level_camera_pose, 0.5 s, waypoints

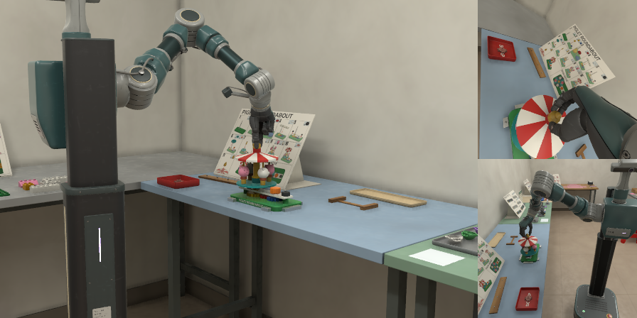R 59 235 1880, 0 100 1, 12 -1 99, 18, tips 15 31 124, 24 64 125, 6 63 125, -10 43 56, -22 42 51. Base. Camera 424, 0 15 99, 100 0 0
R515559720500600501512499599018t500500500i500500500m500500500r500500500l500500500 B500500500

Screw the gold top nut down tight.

R515559720501600500578499563003t503522493i498490496m500489496r500499501
